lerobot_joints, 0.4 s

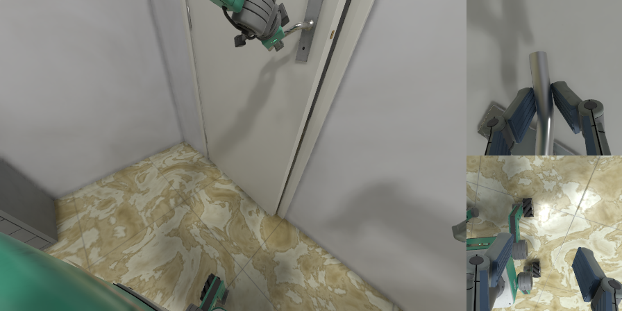R joints 132 60 64 130 113 86 -98, 358 -300 765, 0 0 -100, -30 -95 0, 58. L joints 147 7 30 87 60 26 53, 729 141 986, 95 -8 -30, 29 59 76, 17. Torso joints 11. Base. Head 23 40. Camera 120 32 1024, 70 30 -65, 39 -92 0
{"right_j1.pos": 132.4, "right_j2.pos": 59.9, "right_j3.pos": 64.1, "right_j4.pos": 129.5, "right_j5.pos": 112.8, "right_j6.pos": 86.4, "right_j7.pos": -98.5, "right_grip.pos": 50, "left_j1.pos": 147.1, "left_j2.pos": 7.5, "left_j3.pos": 30.2, "left_j4.pos": 87.4, "left_j5.pos": 60.2, "left_j6.pos": 26.1, "left_j7.pos": 53.4, "left_grip.pos": 15, "t1.pos": 11.1, "forward.pos": 0.0, "left.pos": 0.0, "turn_left.pos": 0.0, "pan.pos": 23.0, "tilt.pos": 40.1}

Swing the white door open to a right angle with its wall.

{"right_j1.pos": 132.4, "right_j2.pos": 59.8, "right_j3.pos": 64.1, "right_j4.pos": 129.5, "right_j5.pos": 112.8, "right_j6.pos": 86.5, "right_j7.pos": -98.4, "right_grip.pos": 50, "left_j1.pos": 153.7, "left_j2.pos": 18.5, "left_j3.pos": 30.0, "left_j4.pos": 103.5, "left_j5.pos": 36.2, "left_j6.pos": 31.2, "left_j7.pos": 54.6, "left_grip.pos": 0, "t1.pos": 11.0, "forward.pos": -0.1, "left.pos": 0.2, "turn_left.pos": 0.0, "pan.pos": 23.0, "tilt.pos": 40.1}
